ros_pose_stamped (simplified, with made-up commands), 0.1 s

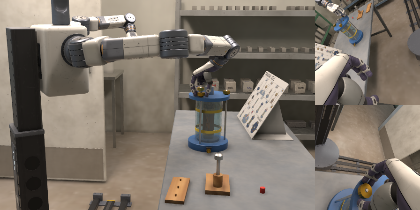R 546 -286 251, 0 0 -100, -48 88 0, 34, tips 15 22 124, 24 71 125, 6 71 125, -10 41 66, -21 39 60. L 565 456 332, 0 0 -100, 11 99 0, 39, tips 15 -20 125, 23 -73 125, 7 -74 125, -10 -40 66, -21 -39 59. Base. Camera -369 -1624 577, 46 86 -23, 88 -47 0
right_pose: {position: {x: 0.5461, y: -0.2856, z: 0.2510}, orientation: {x: -0.246, y: 0.969, z: 0.001, w: 0.002}}
right_gripper: {position: 0.0339}
right_thumb: {thumb_x: 0.0151, thumb_y: 0.0220, thumb_z: 0.1242}
right_index: {index_x: 0.0239, index_y: 0.0709, index_z: 0.1253}
right_middle: {middle_x: 0.0060, middle_y: 0.0709, middle_z: 0.1253}
right_ring: {ring_x: -0.0098, ring_y: 0.0406, ring_z: 0.0659}
right_little: {little_x: -0.0211, little_y: 0.0389, little_z: 0.0597}
left_pose: {position: {x: 0.5650, y: 0.4564, z: 0.3320}, orientation: {x: -0.053, y: -0.999, z: -0.002, w: 0.001}}
left_gripper: {position: 0.0389}
left_thumb: {thumb_x: 0.0153, thumb_y: -0.0197, thumb_z: 0.1245}
left_index: {index_x: 0.0234, index_y: -0.0735, index_z: 0.1253}
left_middle: {middle_x: 0.0066, middle_y: -0.0736, middle_z: 0.1248}
left_ring: {ring_x: -0.0096, ring_y: -0.0400, ring_z: 0.0660}
left_little: {little_x: -0.0213, little_y: -0.0391, little_z: 0.0593}
base: {forward: 0.0000, left: 0.0000, turn_left: 0.000}

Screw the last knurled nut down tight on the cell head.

right_pose: {position: {x: 0.5462, y: -0.2857, z: 0.2510}, orientation: {x: -0.496, y: 0.868, z: -0.003, w: 0.002}}
right_gripper: {position: 0.0342}
right_thumb: {thumb_x: 0.0151, thumb_y: 0.0222, thumb_z: 0.1242}
right_index: {index_x: 0.0239, index_y: 0.0708, index_z: 0.1253}
right_middle: {middle_x: 0.0060, middle_y: 0.0707, middle_z: 0.1253}
right_little: {little_x: -0.0208, little_y: 0.0388, little_z: 0.0597}
left_pose: {position: {x: 0.5648, y: 0.4569, z: 0.3320}, orientation: {x: -0.053, y: -0.999, z: -0.001, w: 0.001}}
left_gripper: {position: 0.0387}
left_thumb: {thumb_x: 0.0151, thumb_y: -0.0198, thumb_z: 0.1245}
left_ring: {ring_x: -0.0097, ring_y: -0.0400, ring_z: 0.0658}
left_little: {little_x: -0.0210, little_y: -0.0388, little_z: 0.0584}
base: {forward: 0.0000, left: -0.0001, turn_left: 0.000}
